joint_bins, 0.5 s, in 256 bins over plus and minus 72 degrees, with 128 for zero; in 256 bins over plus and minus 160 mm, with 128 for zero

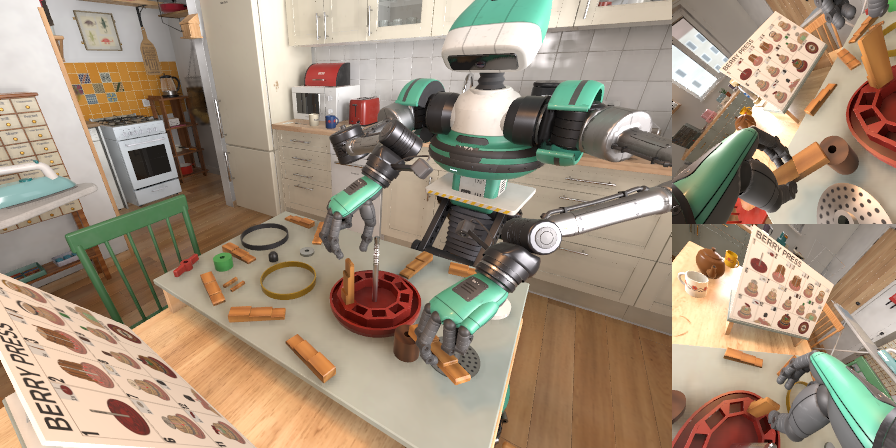R joints 81 10 -69 80 34 -100 81, 593 3 275, 4 2 -100, 91 -42 2, 37, tips 15 20 124, 24 72 126, 6 72 125, -10 40 61, -22 40 55. L joints 91 55 -99 92 63 -36 28, 620 219 187, 17 1 -99, -91 39 -15, 23, tips 15 -27 124, 24 -65 125, 6 -65 125, -10 -43 56, -22 -42 51. Torso joints 281. Base. Camera 978 359 595, -62 -64 -45, -71 71 -3

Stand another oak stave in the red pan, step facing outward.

130 147 143 145 156 157 79 107 128 129 128 128 128 128 128 128 128 128 128 130 128 129 130 124 146 136 141 205 137 5 21 128 129 129 127 129 128 128 128 128 128 128 128 128 128 128 127 128 128 128
